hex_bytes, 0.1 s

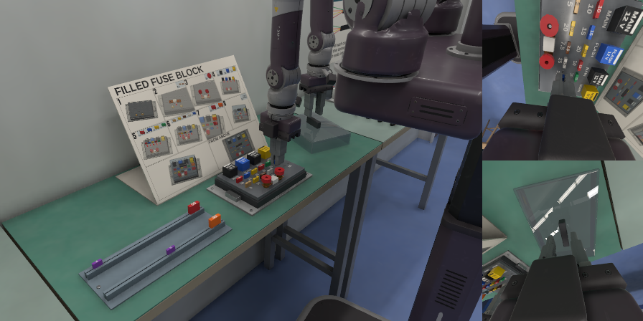R 236 463 1142, 0 100 -1, 89 0 45, 32. L 98 484 868, -1 100 1, -72 -1 69, 4. Base. Camera 554, 0 49 87, 100 -1 0

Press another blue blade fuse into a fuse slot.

800800800800800800A958007FE80A800800800FFF800800800
